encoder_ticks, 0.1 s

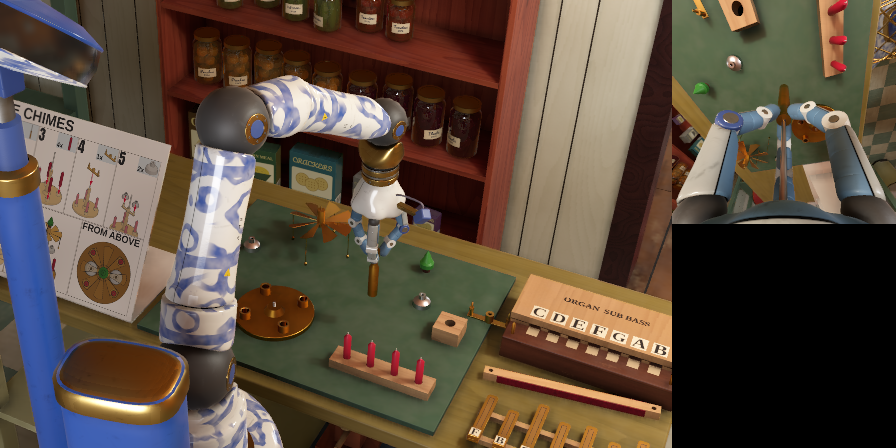R joints -2 22 -31 99 12 62 -155, 472 -177 180, 0 -1 -100, -52 85 -1, 11, tips 0 -14 145, 12 6 146, -11 7 145. Torso joints 499. Base. Camera -922 -375 1246, 80 15 -59, 21 -98 4
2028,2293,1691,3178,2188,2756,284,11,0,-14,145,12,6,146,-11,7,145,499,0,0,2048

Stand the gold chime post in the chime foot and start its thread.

1982,2256,1726,3225,2156,2741,268,0,0,5,134,-11,-8,129,11,-6,130,499,0,0,2048
